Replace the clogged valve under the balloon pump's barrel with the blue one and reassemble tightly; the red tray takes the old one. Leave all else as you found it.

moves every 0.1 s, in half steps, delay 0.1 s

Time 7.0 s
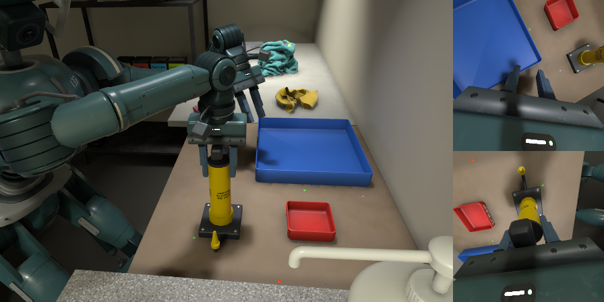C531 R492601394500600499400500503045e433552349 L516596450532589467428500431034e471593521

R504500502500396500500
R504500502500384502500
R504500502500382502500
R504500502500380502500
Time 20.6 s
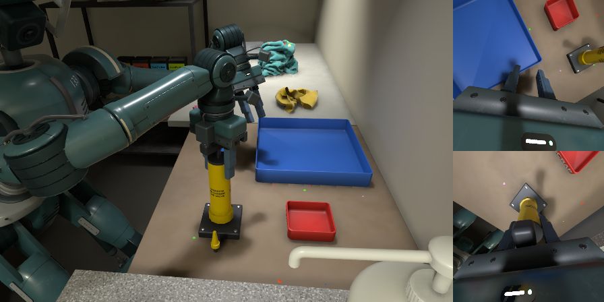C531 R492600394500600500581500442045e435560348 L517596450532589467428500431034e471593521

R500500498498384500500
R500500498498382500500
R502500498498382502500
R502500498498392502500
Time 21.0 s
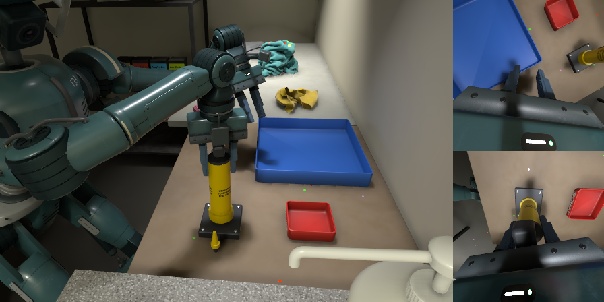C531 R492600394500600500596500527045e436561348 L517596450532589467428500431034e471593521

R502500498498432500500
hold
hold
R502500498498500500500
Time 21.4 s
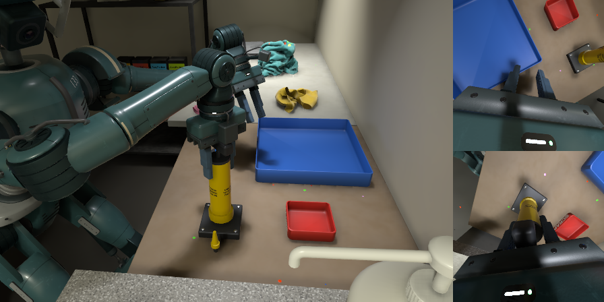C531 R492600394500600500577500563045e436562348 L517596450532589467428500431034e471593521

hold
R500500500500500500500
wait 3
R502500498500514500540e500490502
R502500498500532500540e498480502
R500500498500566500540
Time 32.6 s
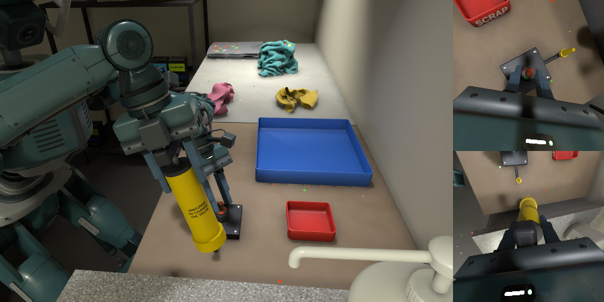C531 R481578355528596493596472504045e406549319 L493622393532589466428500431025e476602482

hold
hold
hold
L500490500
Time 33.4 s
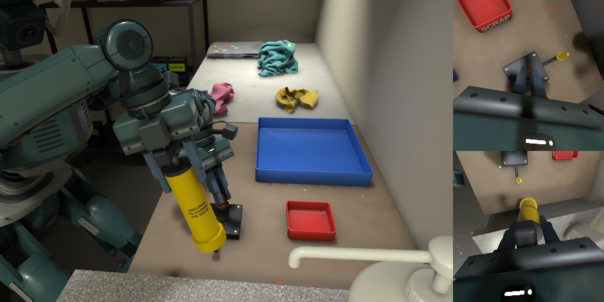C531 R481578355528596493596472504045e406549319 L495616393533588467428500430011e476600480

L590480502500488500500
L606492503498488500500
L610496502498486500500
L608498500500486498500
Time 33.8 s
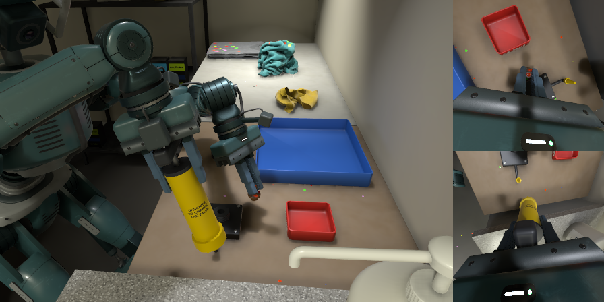C531 R481578355528596493596472504045e406549319 L515612394535588469435500424011e478593478

L606500501500486498500
L598500501500488498500
L584502502500490498500
L558514502500492498500
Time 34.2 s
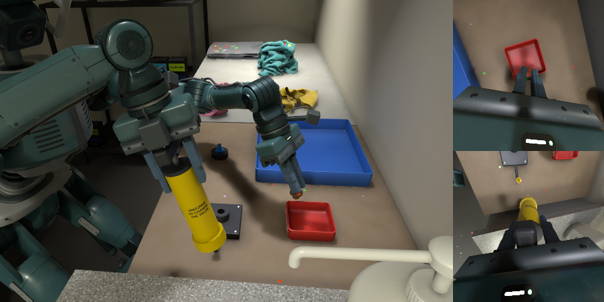C531 R481578355528596493596472504045e406549319 L537612394538589473442500418011e478587470

L536524499
L518524501500498498500
L504518500
L500510500
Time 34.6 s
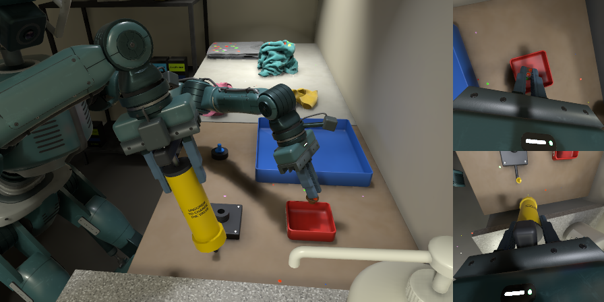C531 R481578355528596493596472504045e406549319 L544616394539588474445500417010e477585466

L500504500
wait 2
L500500500
hold
L500502500
L500510496
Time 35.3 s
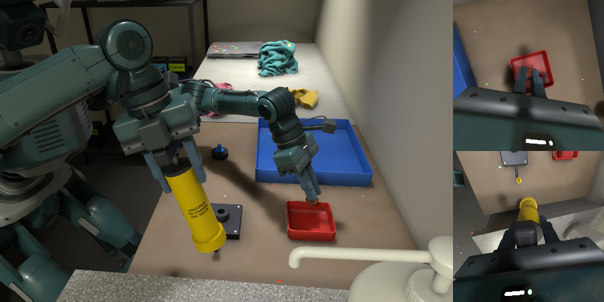C531 R481578355528596493596472504045e406549319 L544617394539588474445500417011e477586466

L499520492
L497534488
L497544488
L497538490
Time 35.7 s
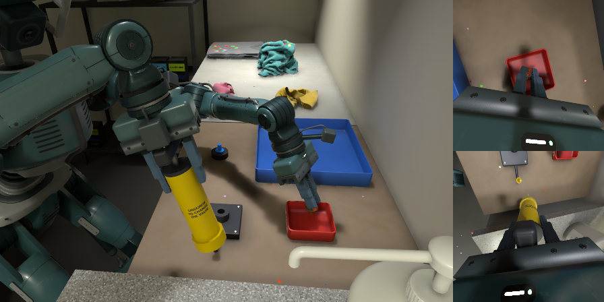C531 R481578355528596493596472504045e406549319 L544623392539588474445500417011e476588464

L499520492500500500523
L500510496
hold
L500502500
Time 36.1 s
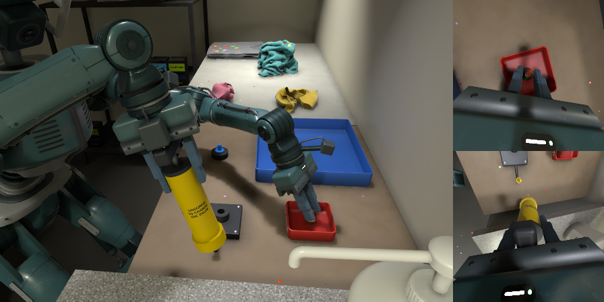C531 R481578355528596493596472504045e406549319 L543627391539588474445500417027e475591463

L500500500
hold
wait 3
L500488500
L500476502
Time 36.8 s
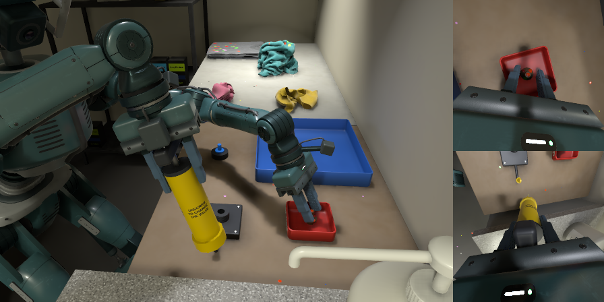C531 R481578355528596493596472504045e406549319 L543627391539588474445500417034e475591463

L494454506e509476509
L489440517e514474521
L471450546500500502500e518496559
L453474575502498504500
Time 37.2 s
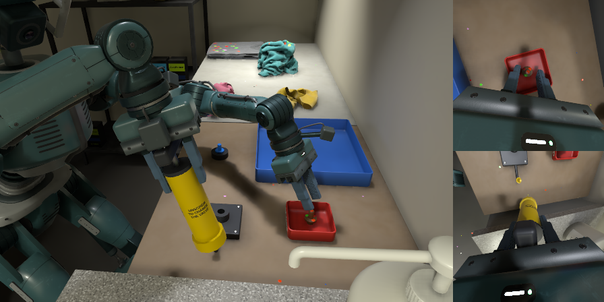C531 R481578355528596493596472504045e406549319 L542618393539588474445500417034e476587466

L442490590
L439498595502500504500
L439502597502500504500
L439504595502498504500
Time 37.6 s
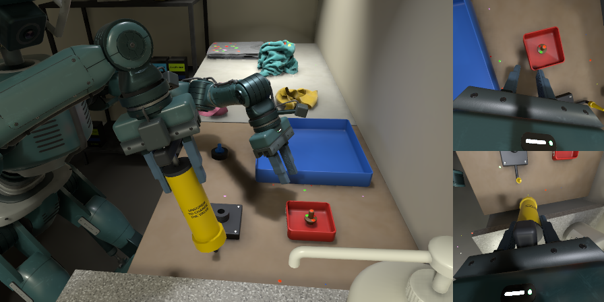C531 R481578355528596493596472504045e406549318 L531614411538589475445500416034e479593487

L439504595502498504500
L440502592502500506500
L441502596502500506500e472502592
L441504594502498504500
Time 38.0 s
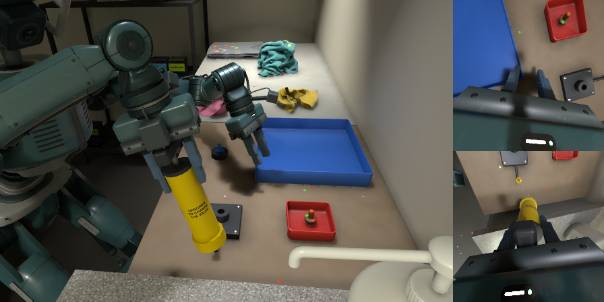C531 R481578355528596493596472504045e406549319 L518614431537590477446500416034e475597508

L439502595502498504500
L439502595502500506500
L441502594502500506500
L442502590502498504500
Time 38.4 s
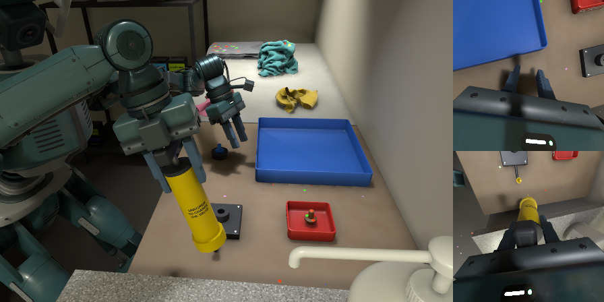C531 R481578355528596493596472504045e406549319 L504614452535591478447500415034e465597530

L446502582502498504500
L453504571502500504500
L464510557502500504500
L475514540
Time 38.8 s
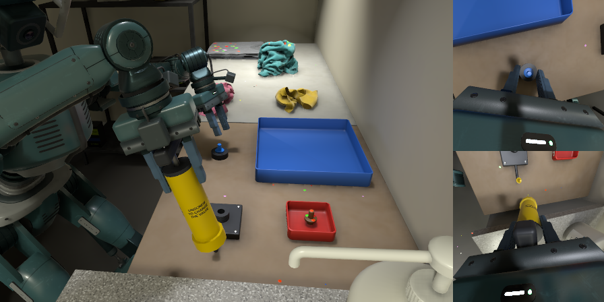C531 R481578355528596493596472504045e406549319 L493615470533592480448500415034e450590548

L486514523
L495514508
L500510500
hold
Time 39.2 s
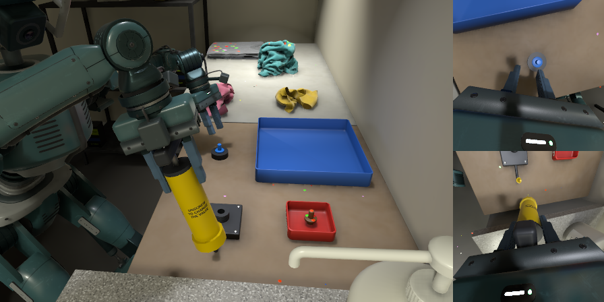C531 R481578355528596493596472504045e406549319 L489618476532593480448500415034e442585554

L500502500
hold
hold
hold
L501502492
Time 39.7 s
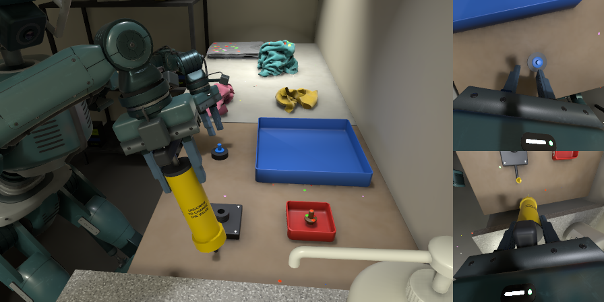C531 R481578355528596493596472504045e406549319 L489618476532593480448500415034e442585554

L503506482
L504514472
L505520464
L510528471
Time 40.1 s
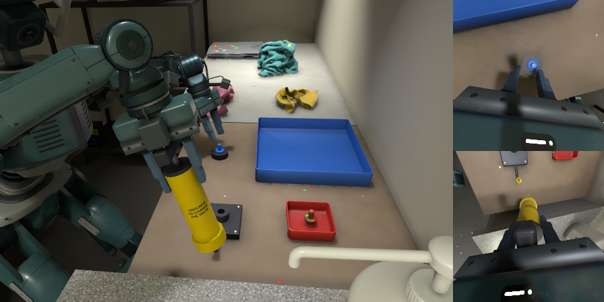C531 R481578355528596493596472504045e406549319 L490621471532593480448500415034e446589551

L513534483
L510528493
L506518496500500500467
hold
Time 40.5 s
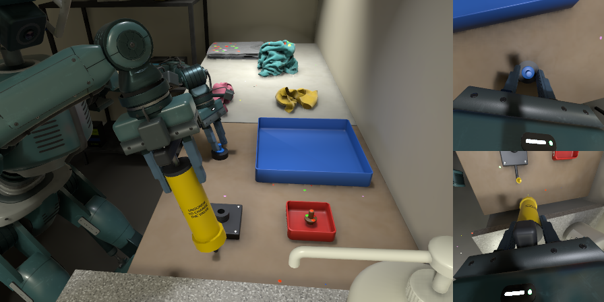C531 R481578355528596493596472504045e406549319 L492627468532593481448500415034e449594547

L502502500
L500502500
hold
hold
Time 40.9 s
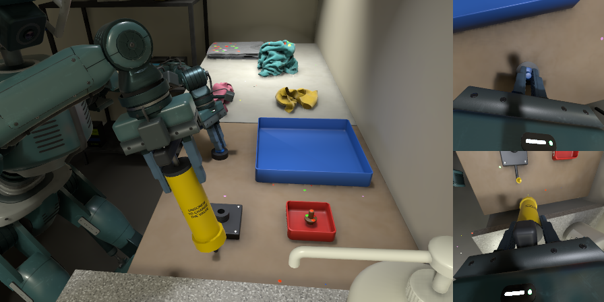C531 R481578355528596493596472504045e406549319 L492628467532593481448500415011e449594547

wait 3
L500492500
L500480500
L500458500
L500442494
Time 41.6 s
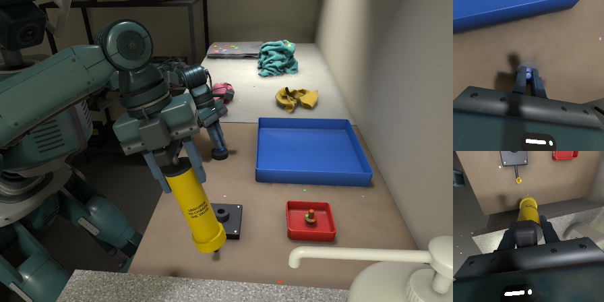C531 R481578355528596493596472504045e406549319 L492626468532593481448500415011e450594547

L502440468500504500500
L504446440500506500500e564506435
L502468416500508500500
L501490404500510498500e564502409
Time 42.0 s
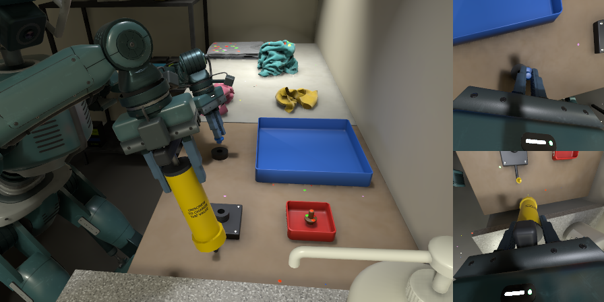C531 R481578355528596493596472504045e406549319 L492613461531593480446500416011e459594538

L501500400500510498500e554494416
L503500398498510500500e548494408
L503500398498510500500
L501500398500510500500
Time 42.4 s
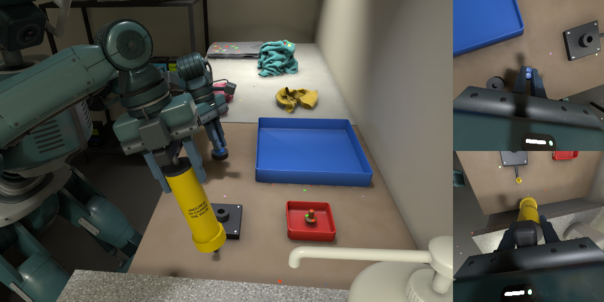C531 R481578355528596493596472504045e406549319 L493612438530593478440500420011e472594518

L501500398500510500500
L501500400498510498500
L501500402498512498500
L503498404498510500500
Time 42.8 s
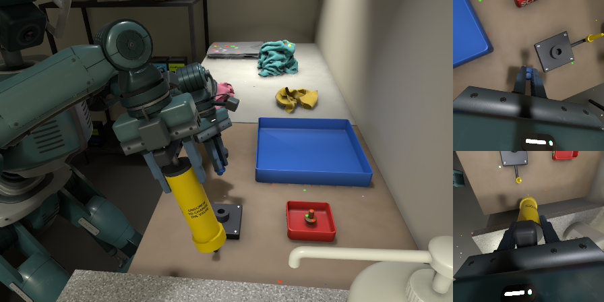C531 R481578355528596493596472504045e406549319 L493612415528593476434500425011e478594497

L502500414498508500500
L501504428498508498500
L501516454
L502524476500502500500
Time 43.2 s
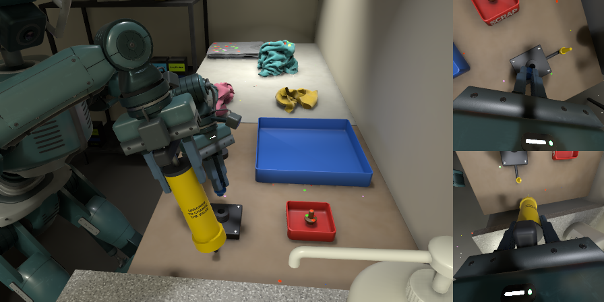C531 R481578355528596493596472504045e406549319 L493612396526593474429500430011e479592480

L501522490
L500516496
L500510500
L500506502
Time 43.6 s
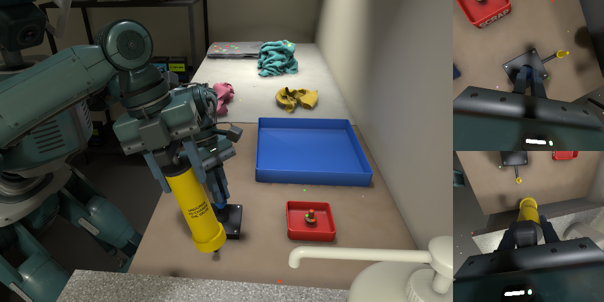C531 R481578355528596493596472504045e406549319 L494617393526593473428500431011e478594478

hold
hold
L500500500
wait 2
L500502500
L498506500
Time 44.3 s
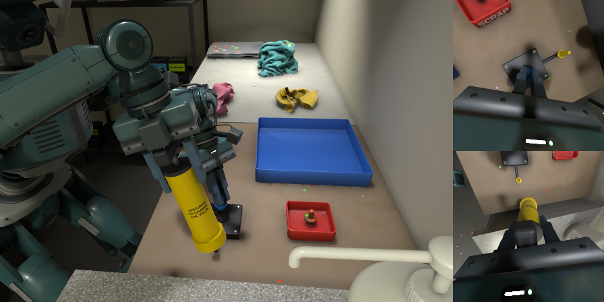C531 R481578355528596493596472504045e406549319 L494618393526593473428500431011e478594478

L498510500
L500510500
L500510500
L500510500
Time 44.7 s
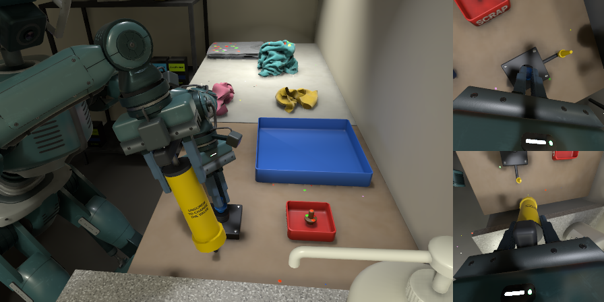C531 R481578355528596493596472504045e406549319 L494620393526593473428500431011e478595478

L500510500
L500508500
L500508500
L500508500
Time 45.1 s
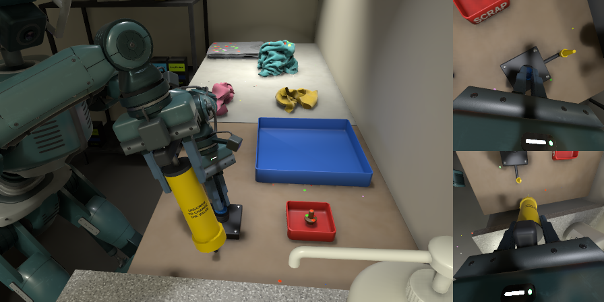C531 R481578355528596493596472504045e406549319 L494622393526593473428500431011e477596478

L500506500
hold
hold
L500502502500500500521
hold
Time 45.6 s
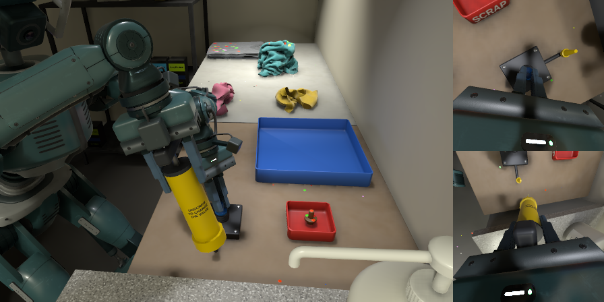C531 R481578355528596493596472504045e406549319 L494623393526593473428500431011e477597479

L500500500
hold
hold
L498492502
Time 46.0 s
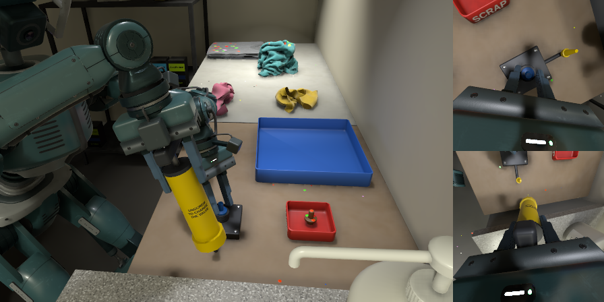C531 R481578355528596493596472504045e406549319 L494623393526593473428500431032e477597479

L494480506
L491468511e505482508
L489462511e507476508
L491470509
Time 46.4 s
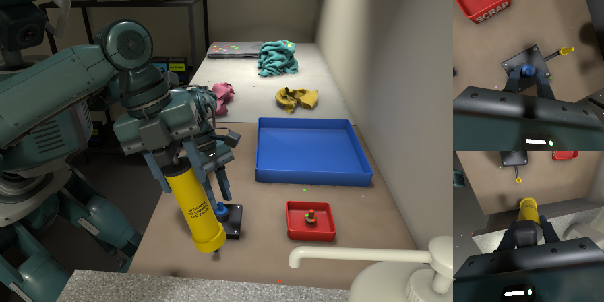C531 R481578355528596493596472504045e406549319 L493619394526593473428500431032e478595479

L494482506
L498490502
hold
hold
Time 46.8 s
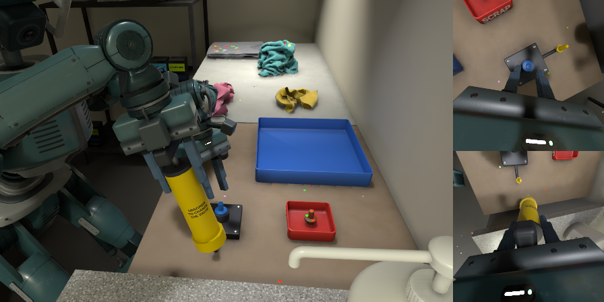C531 R481578355528596493596472504045e406549319 L491614396526593473428500431032e478592480

hold
R503500510500500502500 L502490504
R506500524500498506500 L505480510
R513502545501496510500e532486530 L514476533498500498500
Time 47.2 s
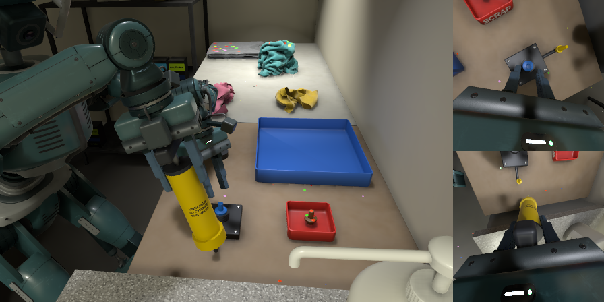C531 R481578356527596494596473505045e407549319 L492613396526593473428500431032e478592480

R521506567503494514500e547484545 L526476556
R526508584503494518500 L536476578498500498500
R529510598503494520500 L542476589496500496500
R531508604503492520500 L545474595496500496500
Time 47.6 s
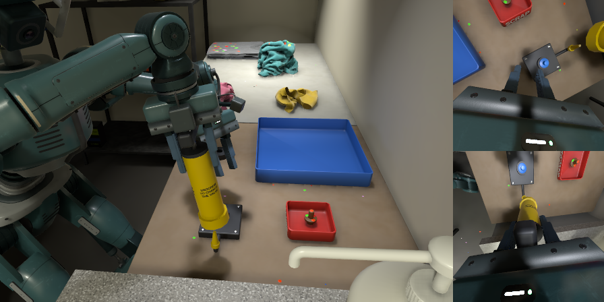C531 R486580372515599496599485508045e417546329 L498607410528592471428500431032e479591490

R531510598503492520500 L545474595498500498500
R524526579503494518500 L545474595498500496500
R516544555503496512500 L545476593498500496500
R510548527 L540476583498500498500
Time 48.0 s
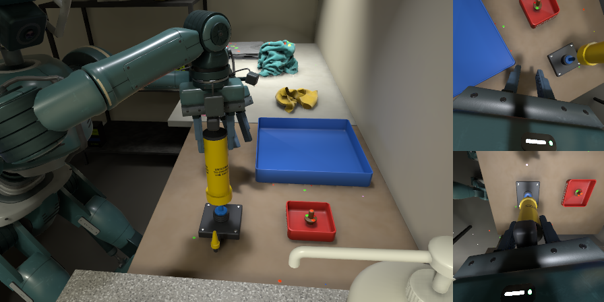C531 R492585392501600499599499513045e431547348 L508602431530590469428500431032e476590510

R503544508 L535478574498500498500
R500532500500500500500 L528484560498500498500
R500518498 L521488545498498498500
R500508500 L514492529
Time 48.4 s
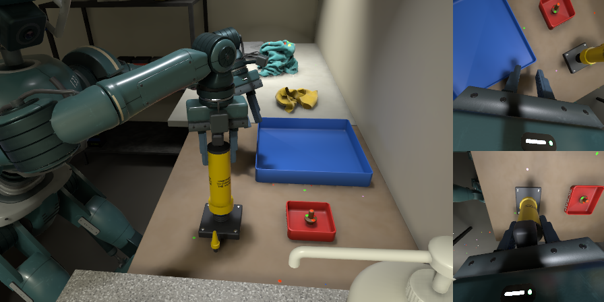C531 R493593394500600499599500514045e433551350 L515597447531589467428500431032e471588522

R500506500 L509494517500500498500
L505498510
hold
hold
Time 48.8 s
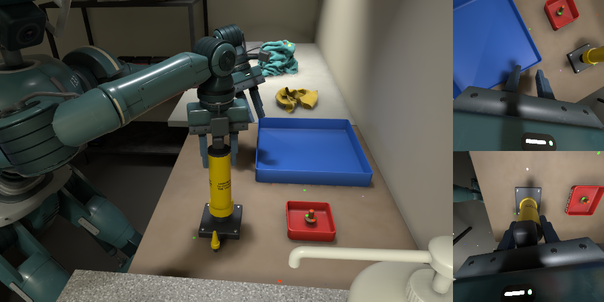C531 R493595394500600499599500514045e434552349 L517596450532589467428500431032e470588525

hold
R500502500
R500504502
R500506502
R500508502
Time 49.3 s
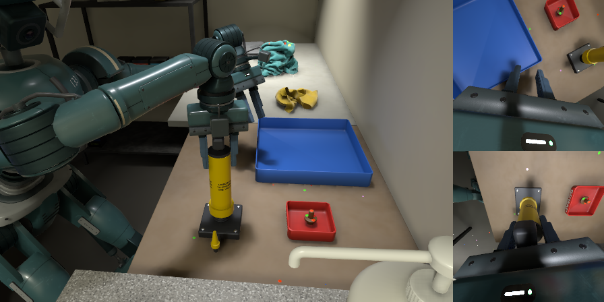C531 R493595394500600499599500514045e434553349 L517596450532589467428500431032e470588525

R500508502
R500508500
R500510500
R500500500
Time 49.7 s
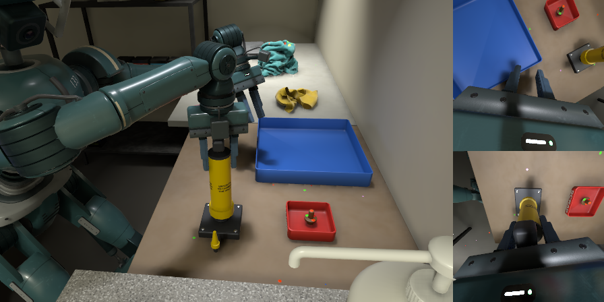C531 R493597394500600499599500514045e434553349 L516596450532589467428500431032e470588525

hold
hold
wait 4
R498498500
hold
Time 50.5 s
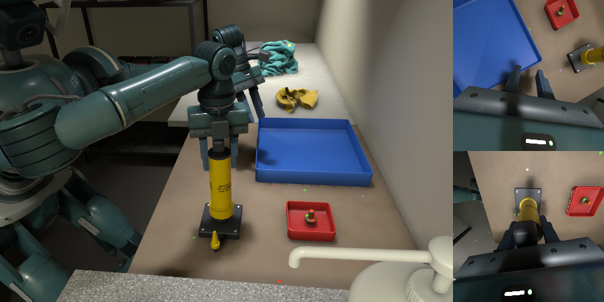C531 R493597394500600499599500514045e434553349 L517596450532589467428500431032e470588525

R500500500
R500504500
R500508500
R500510500
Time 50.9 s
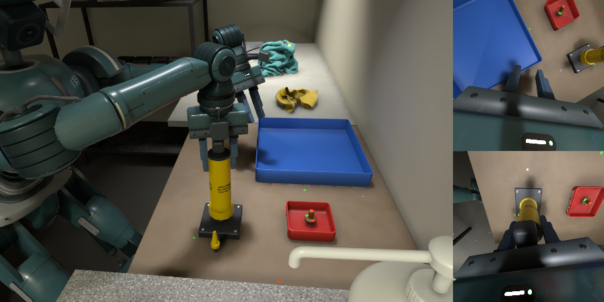C531 R493597394500600499599500514045e434553349 L517596450532589467428500431032e470588525

R500508500
R500508500
hold
hold
R502500500
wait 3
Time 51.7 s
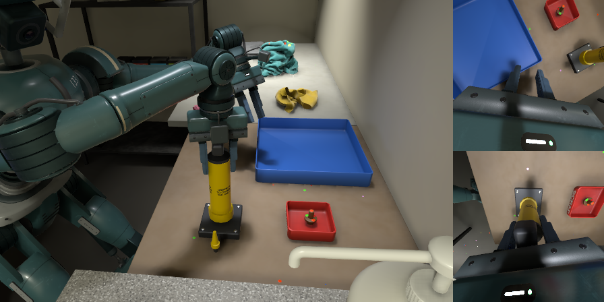C531 R492599394500600499599500514045e434554349 L516596450532589467428500431032e470588525

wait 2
R502500502500516500500
R502500502500538500500
R502500500500572500500
R502500500500602500500
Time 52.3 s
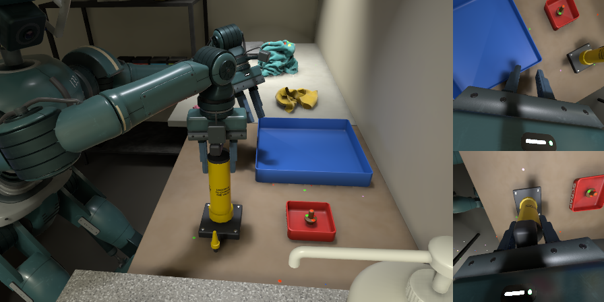C531 R492599394500600499600500493045e434554349 L516596450532589467428500431032e470588525

R502500500500616500500
R502500500500616498500
R502500498500616498500
R502500498500618498500
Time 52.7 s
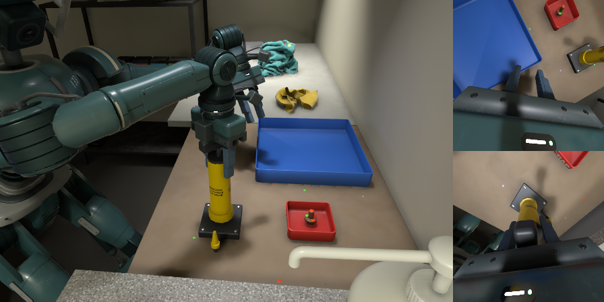C531 R493599394499600500560500420045e434552349 L517596450532589467428500431032e470588525

R502500498498618498500
R502500498498618498500e494480504
R500500498498616498500
R500500498498614498500
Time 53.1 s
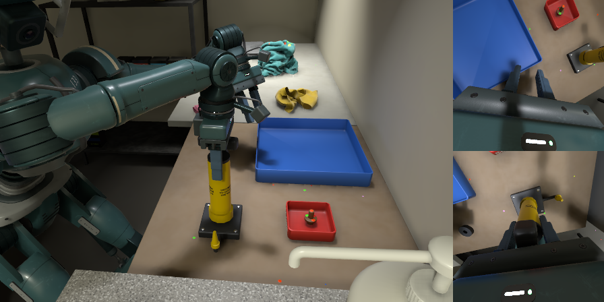C531 R493599394499600500474500403045e433549349 L516596450532589467428500431032e470588525

R500500498498616498500
R498500500498608500500
R498500500498568500500
hold
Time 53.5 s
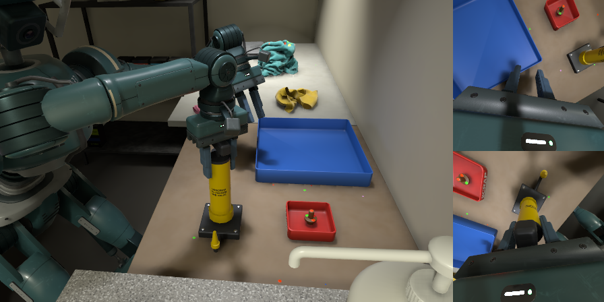C531 R492599394500600500412500452045e432546350 L517596450532589467428500431032e470588525

R500500500
R500500500498500500500
hold
R500500500498498500540
R500500500498488500540
